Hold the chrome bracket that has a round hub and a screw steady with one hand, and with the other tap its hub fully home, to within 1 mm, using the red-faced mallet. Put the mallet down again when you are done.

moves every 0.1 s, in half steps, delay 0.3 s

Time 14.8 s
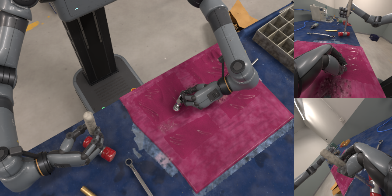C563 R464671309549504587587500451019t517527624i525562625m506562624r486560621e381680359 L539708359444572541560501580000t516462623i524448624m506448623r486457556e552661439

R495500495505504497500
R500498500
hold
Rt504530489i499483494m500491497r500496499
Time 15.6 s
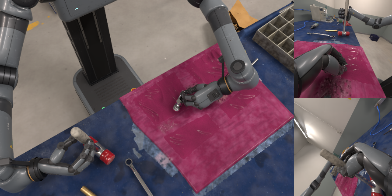C563 R460671302559485579580500440019t517527624i525562625m506562624r486560621e380683362 L539708359444572541560501580000t516462623i524448624m506448623r486457556e552661439

Rt501499500i500502500m500502500r500502500
Rt501496500i501506500m500506500r500505499
Rt500497500m500505500r499506499
Rt500499500r499506499
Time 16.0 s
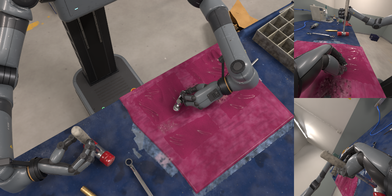C563 R460671302559485579580500440024t516524624i525564625m506564625r486563622e380683362 L539708359444572541560501580000t516462623i524448624m506448623r486457556e552661439

Rt500502500i500501500m500501500r500503500
R502502500 Lt507463479i499512495
R512494514502506500500
R523486529502512502500e463514526
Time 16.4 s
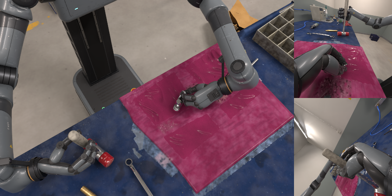C563 R460670302559485579580500440032t517521624i526570625m506570625r485569621e380683362 L539708359444572541560501580000t516462623i524448624m506448623r486457556e552661439

R528482536500514502500e458512527
R528482536500516502500
R526486525499522504500
R522490512499530504500
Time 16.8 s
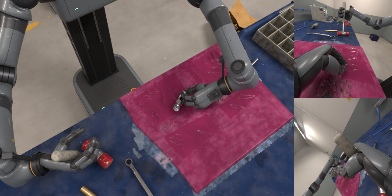C563 R462669305563485577577501437030t517523624i526570625m506570625r485570621e376685365 L539708359444572541560501580000t517461623i524447624m506448624r486457556e552661439

R521492508501534504500
R519492508501532504500
R513496506502518502500
R504500501500506500500
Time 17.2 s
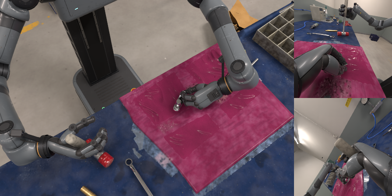C563 R469666310575488565566502424030t517524624i526569625m506570625r485570621e367687371 L539708359444572541560501580000t517461623i524447624m506448623r486457556e552661439

hold
hold
hold
hold
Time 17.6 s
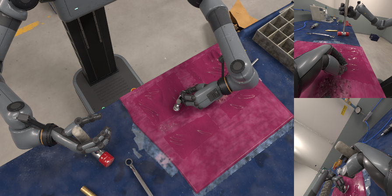C563 R472664311584489553554504416030t517524624i526569625m506570625r485570621e361686374 L539708359444572541560501580000t517461623i524447624m506448623r486457556e552661439

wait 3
Ri499492500m500492501r501493502
Ri499484496m500485494r501485495
Ri499484495m500485493r501485495
Ri499485494m500485493r501485494
Ri499486493m500487492r501486492 Lt506462478
Ri499486492m500487491r501487492
